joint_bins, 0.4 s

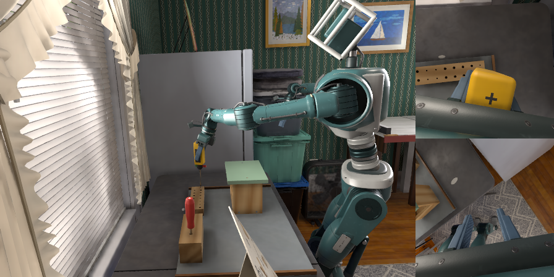R joints 112 97 -113 124 -86 70 -154, 364 -362 1019, 26 25 -93, 5 -97 -25, 44. L joints 80 13 -89 58 64 -72 56, 652 95 943, 37 5 -93, 13 -99 -1, 42. Torso joints 448. Base. Camera 17 1295 1351, 43 -87 -23, -90 -43 -4

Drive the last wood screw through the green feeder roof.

128 128 128 128 128 128 128 102 128 127 128 126 128 128 127 74 128 128 128 128
